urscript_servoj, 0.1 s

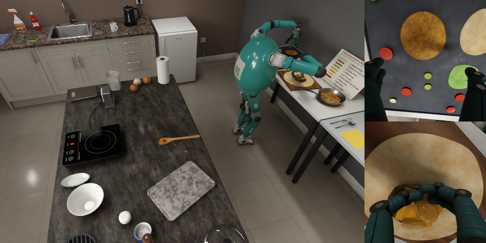R joints 78 50 -73 121 80 -87 -42, 349 -101 895, 0 0 -100, -62 78 1, 0, tips 0 -12 129, 12 0 130, -12 11 132. L joints 78 68 -64 67 -89 91 -61, 544 413 975, 0 0 -100, 22 -98 0, 126, tips 0 84 140, 12 -82 141, -12 -83 142. Torso joints 486. Base. Camera -1049 -1829 2151, 11 71 -69, 99 -16 0
servoj([1.3544, 0.8668, -1.2684, 2.1061, 1.4023, -1.5101, -0.7275]) # right
rq_move(255) # right
set_thumb([0.000, -0.012, 0.129]) # right
set_index([0.012, 0.000, 0.130]) # right
set_middle([-0.012, 0.011, 0.132]) # right
servoj([1.3684, 1.1835, -1.1172, 1.1773, -1.5482, 1.5900, -1.0628]) # left
rq_move(0) # left
set_thumb([0.000, 0.084, 0.140]) # left
set_index([0.012, -0.082, 0.141]) # left
set_middle([-0.012, -0.083, 0.142]) # left
set_torso([0.486])
set_base([0.000, 0.000, 0.0000])

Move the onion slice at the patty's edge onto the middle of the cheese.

servoj([1.3563, 0.8676, -1.2674, 2.1070, 1.4047, -1.5110, -0.7269]) # right
set_thumb([0.000, -0.011, 0.128]) # right
set_index([0.012, -0.001, 0.129]) # right
set_middle([-0.012, 0.008, 0.130]) # right
set_index([0.012, -0.083, 0.141]) # left
set_middle([-0.012, -0.083, 0.141]) # left
set_base([0.000, 0.000, 0.0001])
